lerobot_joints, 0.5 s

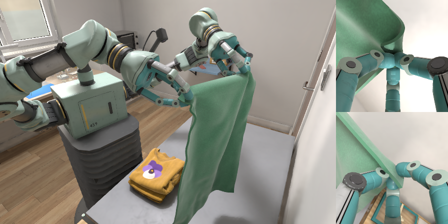R joints 129 21 -90 81 -120 70 -67, 643 -14 1301, 83 37 -41, 44 -89 9, 0, tips 0 -5 147, 11 7 147, -4 4 148. L joints 125 43 -80 85 -120 80 85, 643 216 1302, 86 -27 -44, 38 90 20, 1, tips 0 9 144, 5 0 141, -10 -4 143. Torso joints 252. Base. Camera 905 -286 1483, -66 56 -50, 66 75 -2
{"right_j1.pos": 129.0, "right_j2.pos": 20.9, "right_j3.pos": -89.6, "right_j4.pos": 81.4, "right_j5.pos": -120.0, "right_j6.pos": 70.2, "right_j7.pos": -67.3, "right_grip.pos": 0, "right_thumb_x.pos": 0.0, "right_thumb_y.pos": -4.7, "right_thumb_z.pos": 147.2, "right_index_x.pos": 10.9, "right_index_y.pos": 7.4, "right_index_z.pos": 146.6, "right_middle_x.pos": -3.8, "right_middle_y.pos": 4.0, "right_middle_z.pos": 148.1, "left_j1.pos": 124.6, "left_j2.pos": 43.4, "left_j3.pos": -80.5, "left_j4.pos": 84.9, "left_j5.pos": -120.1, "left_j6.pos": 80.3, "left_j7.pos": 84.8, "left_grip.pos": 0, "left_thumb_x.pos": 0.0, "left_thumb_y.pos": 8.9, "left_thumb_z.pos": 143.6, "left_index_x.pos": 5.0, "left_index_y.pos": 0.1, "left_index_z.pos": 141.1, "left_middle_x.pos": -10.3, "left_middle_y.pos": -4.1, "left_middle_z.pos": 143.0, "t1.pos": 251.5, "forward.pos": 0.0, "left.pos": 0.0, "turn_left.pos": 0.0}

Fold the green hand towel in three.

{"right_j1.pos": 129.1, "right_j2.pos": 21.1, "right_j3.pos": -89.5, "right_j4.pos": 81.7, "right_j5.pos": -120.1, "right_j6.pos": 70.3, "right_j7.pos": -67.0, "right_grip.pos": 25, "right_thumb_x.pos": 0.0, "right_thumb_y.pos": 21.6, "right_thumb_z.pos": 129.2, "right_index_x.pos": -19.7, "right_index_y.pos": -11.5, "right_index_z.pos": 121.6, "right_middle_x.pos": 28.9, "right_middle_y.pos": -16.7, "right_middle_z.pos": 117.3, "left_j1.pos": 124.8, "left_j2.pos": 43.5, "left_j3.pos": -80.6, "left_j4.pos": 85.0, "left_j5.pos": -120.2, "left_j6.pos": 80.5, "left_j7.pos": 84.7, "left_grip.pos": 9, "left_thumb_x.pos": 0.0, "left_thumb_y.pos": -8.7, "left_thumb_z.pos": 132.3, "left_index_x.pos": -15.1, "left_index_y.pos": 8.8, "left_index_z.pos": 125.5, "left_middle_x.pos": 14.4, "left_middle_y.pos": 8.9, "left_middle_z.pos": 125.5, "t1.pos": 251.5, "forward.pos": -21.4, "left.pos": 114.9, "turn_left.pos": 5.7}
